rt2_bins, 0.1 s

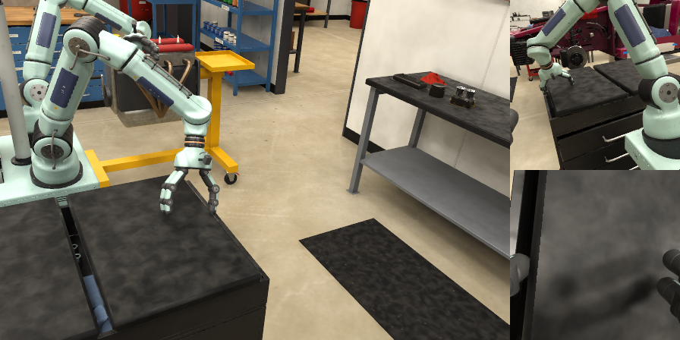R 362 -655 1013, -24 -44 -87, -96 0 27, 126, tips 0 -73 177, 15 75 178, -15 75 178. L 410 46 1287, -38 -92 -7, -93 38 -1, 152, tips 0 92 177, 15 -91 178, -15 -91 178. Camera -62 -1660 1748, 47 74 -48, 86 -50 8

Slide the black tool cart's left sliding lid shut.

0 123 128 128 128 128 128 70 128 127 127 128 128 128 128 128 128 128 128 128 128 128 128 0 128 128 128 128 128 128 128 128 128
